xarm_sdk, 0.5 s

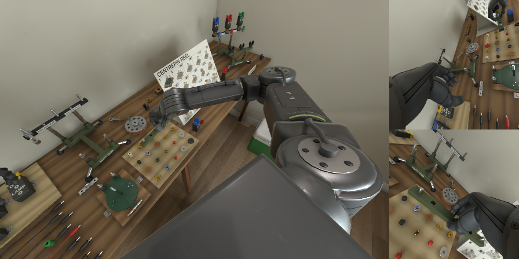R 487 -122 984, 0 0 -100, 93 36 0, 12, tips 12 27 104, 20 52 105, 4 53 105, -8 36 47, -18 35 43. L 433 288 1094, 0 0 -100, -88 48 0, 30, tips 12 -18 105, 20 -60 105, 5 -61 105, -8 -34 55, -18 -33 50. Base. Head -34 54. Camera 114 -40 1460, 48 -33 -81, -56 -83 0
right.set_servo_cartesian([487.4, -122.1, 983.9, 179.9, -0.2, 111.1])
right.set_gripper_position(131)
right.move_thumb(11.6, 27.5, 104.0)
right.move_index(19.7, 52.3, 105.4)
right.move_middle(4.4, 52.6, 105.2)
right.move_ring(-8.2, 35.8, 46.8)
right.move_little(-18.4, 34.8, 42.6)
left.set_servo_cartesian([432.7, 288.4, 1093.5, 179.9, 0.1, -118.7])
left.set_gripper_position(317)
left.move_thumb(12.1, -17.7, 104.7)
left.move_index(19.9, -60.2, 105.1)
left.move_middle(5.0, -60.5, 105.4)
left.move_ring(-8.3, -33.8, 55.0)
left.move_little(-18.0, -32.7, 49.9)
base.move(0.0, 0.0, 0.0)
head.move(-34.0, 54.4)

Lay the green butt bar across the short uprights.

right.set_servo_cartesian([542.7, 37.3, 984.4, 179.7, -0.2, 112.5])
right.set_gripper_position(5)
right.move_thumb(14.5, 49.5, 95.0)
right.move_index(18.0, 40.4, 101.3)
right.move_middle(4.2, 41.5, 100.1)
right.move_ring(-8.3, 35.1, 47.4)
right.move_little(-18.2, 34.8, 42.5)
left.set_servo_cartesian([432.6, 289.1, 1093.4, 180.0, 0.1, -118.7])
left.set_gripper_position(313)
left.move_thumb(12.3, -17.4, 104.7)
left.move_middle(4.5, -60.3, 105.4)
left.move_ring(-8.3, -33.8, 55.1)
left.move_little(-17.4, -32.8, 49.3)
head.move(-34.1, 54.3)
